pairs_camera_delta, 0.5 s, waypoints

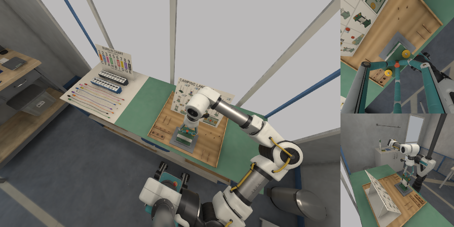R 109 111 722, 0 48 88, -25 85 -47, 11, tips 0 -12 197, 9 6 199, -10 7 199. Base. Camera 900, 0 -48 -88

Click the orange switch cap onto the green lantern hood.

position x=+1 y=+4 z=+6 rotation rx=+0.1 ry=+0.5 rz=-0.2 grip=+60 thumb thumb_x=+0 thumb_y=+39 thumb_z=-21 index index_x=-51 index_y=-31 index_z=-37 middle middle_x=+50 middle_y=-32 middle_z=-37 | base forward=+0 left=+0 turn_left=+0.0
